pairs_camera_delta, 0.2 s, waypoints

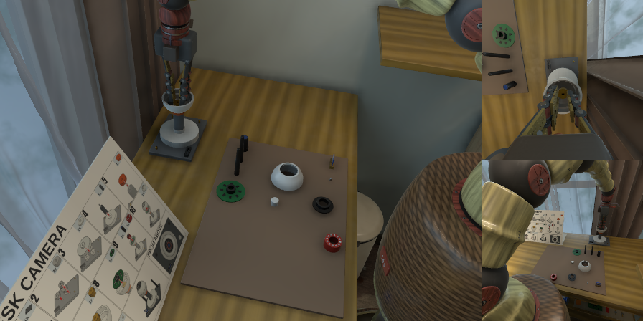R -165 -171 1140, -7 72 69, -97 -20 11, 18. Camera 829, 6 -72 -69

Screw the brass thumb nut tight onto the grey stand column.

position x=-1 y=+1 z=+0 rotation rx=+1.4 ry=-16.5 rz=-15.9
